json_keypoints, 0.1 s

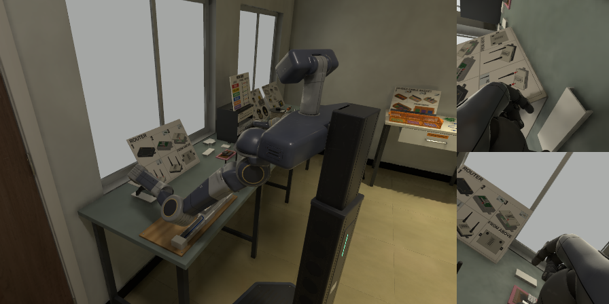R 549 -336 978, 45 29 -84, 79 31 53, 38, tips 15 10 124, 15 83 125, 6 44 74, -10 40 66, -22 39 59. L 695 279 809, 57 16 -80, -27 96 0, 39, tips 15 -10 125, 15 -84 125, 6 -44 74, -10 -40 66, -21 -39 60. Base. Camera -365 787 1530, 63 -66 -41, -71 -70 3
{"right": {"points": [495.3, -371.5, 1079.1, 525.9, -345.4, 962.3, 572.0, -327.1, 993.1], "thumb": [14.7, 10.2, 124.0], "index": [15.2, 83.4, 125.2], "middle": [5.9, 43.9, 74.5], "ring": [-10.0, 40.3, 65.8], "little": [-21.5, 39.3, 59.5]}, "left": {"points": [625.9, 259.5, 905.6, 686.8, 307.3, 809.3, 702.5, 250.5, 809.1], "thumb": [15.4, -10.1, 124.6], "index": [14.8, -84.0, 125.3], "middle": [6.2, -44.0, 74.5], "ring": [-9.6, -40.3, 66.3], "little": [-21.4, -38.8, 59.8]}, "base": [0.0, 0.0, 0.000]}

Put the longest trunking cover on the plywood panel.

{"right": {"points": [495.5, -371.3, 1079.0, 526.3, -345.2, 962.3, 572.2, -327.0, 992.9], "index": [15.2, 83.8, 124.8], "middle": [5.9, 43.9, 74.6], "little": [-21.3, 39.3, 59.6]}, "left": {"points": [625.5, 259.8, 882.8, 686.3, 307.4, 786.3, 702.4, 250.7, 786.6], "thumb": [15.4, -10.2, 124.6], "index": [14.8, -84.6, 125.2], "middle": [6.2, -44.1, 73.7], "ring": [-9.7, -40.3, 65.4], "little": [-21.2, -38.8, 59.8]}, "base": [0.0, -0.1, 0.000]}
